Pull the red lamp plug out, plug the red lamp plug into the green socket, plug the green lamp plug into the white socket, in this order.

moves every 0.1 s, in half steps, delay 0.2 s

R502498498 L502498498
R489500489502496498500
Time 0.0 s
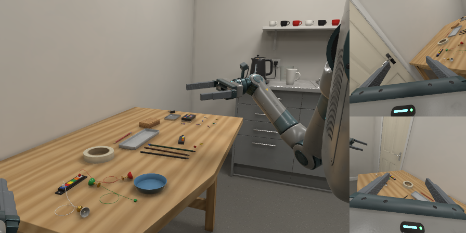C514 R517538499405507469469488594128e620583462 L423539327444507582576543548128e519595258

R470502477502492496500
R441506460505486492500
R415510444507482489486
R398512434509478487500
R392512428509476485486e422478537
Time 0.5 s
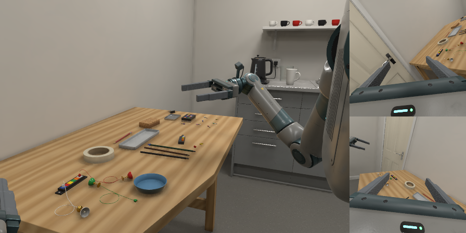C514 R509539494408511463462488592114e615581465 L423539327444507582576543548128e519595258

R390512428509476485500e412476534
R390512428509478487486e405476531
R390512428509478487500e401474527
R390510428509478487486e395472522
R390510428509478487500e388468518
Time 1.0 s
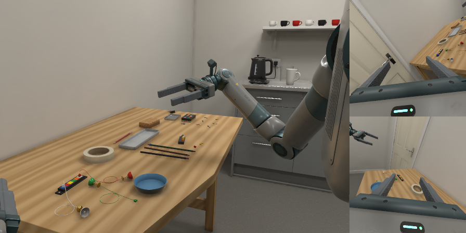C514 R486542479417523450446487583086e598576472 L423539327444507582576543548128e519595258

R390512428509478485487e382464513
R390512428509476485500e379462507
R390512428509476485486e375456500
R392514428509476485500e374452494
R392514428509476485486e373446488
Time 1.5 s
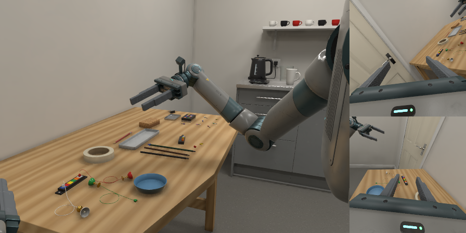C514 R466545466428533439433488573046e579571474 L423539327444507582576543548128e519595258

R394516430511474485500e369440484
R394518430512472483486e366430477
R396524432514470481500e362418471
R400528432514468481500e361404463
R415530442514468481500e371400458
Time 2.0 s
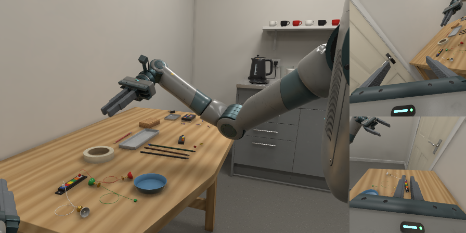C514 R441550450447546428417493556017e547556471 L423539327444507582576543548128e519595258

R438528456512472483500
R462522472509478487500
R479516484509486491500
R491508491507492495500
R498504496
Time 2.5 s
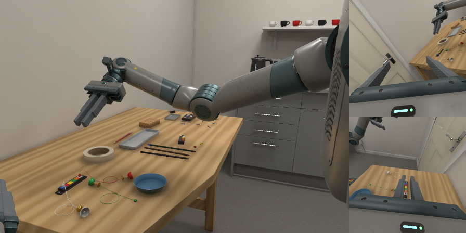C514 R427555442468556424408499538017e527539464 L423539327444507582576543548128e519595258

L502498500
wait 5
R504496500
hold
hold
R504498500
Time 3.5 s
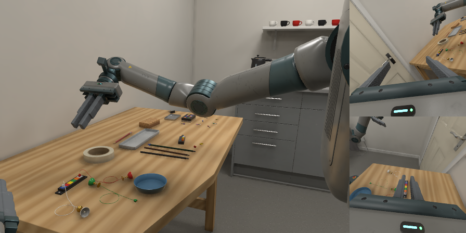C514 R427556441469558424407500537017e525538463 L423539327444507582576543548128e519595258

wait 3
R504506500e496504498 L502506500e498508502
R504520500e496516498 L502520500e498522502
R502538498e496534498 L502538500e500538502
R502554498e496546498 L502554500e504550504
R502560498e496550498 L502560500e506556505
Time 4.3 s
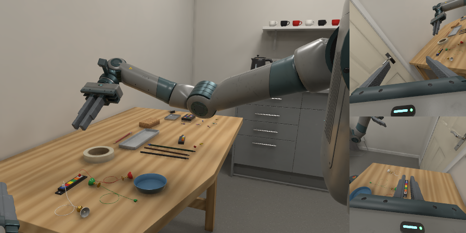C514 R427559441470558424407500537017e525540463 L423542327444507582576543548128e519598258

R502558500e496550498 L502558500e504556502
R504552500e496550498 L502552500e500554502
R504550500e496548498 L504550500e498552502
R504550498e496548498 L502550498e498552502
R502550498e496546498 L502550498e498552502
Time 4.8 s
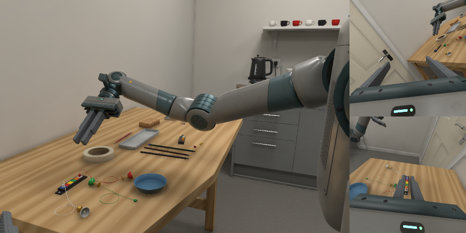C514 R427571441470558424407500537017e525552463 L423554327444507582576543548128e520609258

R502548500e494546497 L502550500e496552500
R502548500e494546497 L502550500e496552500
R502548500e496548498 L502550500e496552502
R502548500e496548500 L502548500e496552502
R502544500e496546500 L502544500e492552501
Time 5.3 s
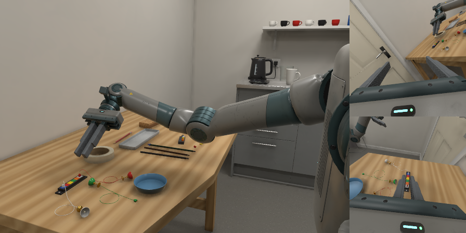C514 R427582441470558424407500537017e525562463 L423565327444507582576543548128e520619258

R504534500e494540499 L502532500e486546499
hold
hold
hold
hold
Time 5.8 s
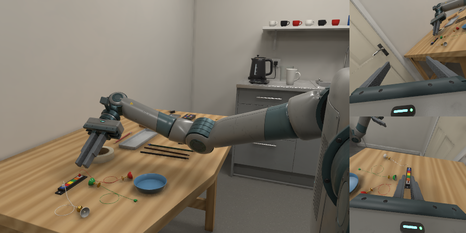C514 R427588441470558424407500537017e525570463 L423571327444507582576543548128e519627258

hold
R502500500500500500496
R500502498
R500504498
R498508496
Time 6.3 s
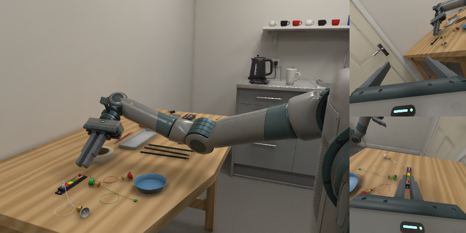C514 R427588441470558424407500537013e525570463 L423571327444507582576543548128e519627258

R498510496
R496512496498498500500
R496512496
R496512496
R498512496
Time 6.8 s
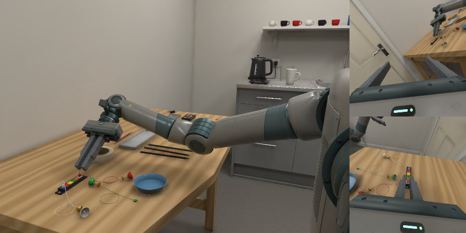C514 R426591441470557423407500536013e524570462 L423571327444507582576543548128e519627258

R498510496
R501510494
R499510494
R499510492
R499510494
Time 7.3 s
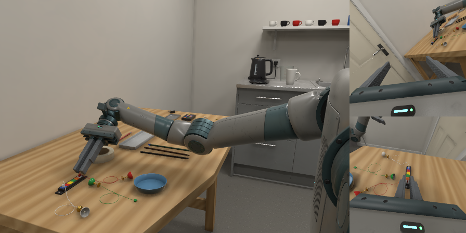C514 R425593440470557423407500536013e523570461 L423571327444507582576543548128e519627258

R501510492
R501510494
R502498500
hold
R504498500
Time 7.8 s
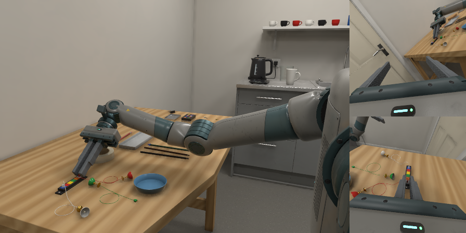C514 R425595439470557423407500536013e523571461 L423571327444507582576543548128e519627258

hold
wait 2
R502496500
R502494500502500500500
hold
hold
